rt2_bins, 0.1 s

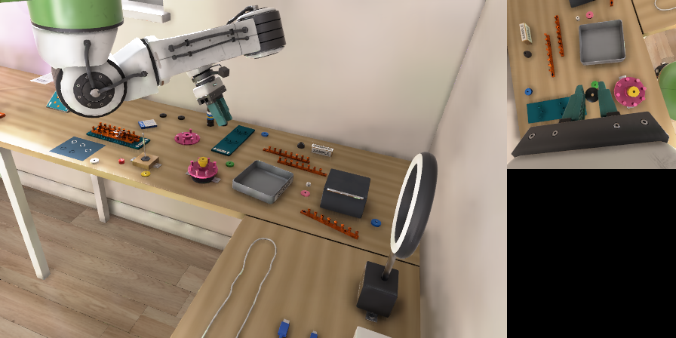R 788 95 161, 14 -51 -85, -96 -27 0, 26. Base. Camera 7 -635 684, 66 51 -55, 64 -76 7

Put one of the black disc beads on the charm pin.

0 116 142 131 128 128 128 254 128 128 128
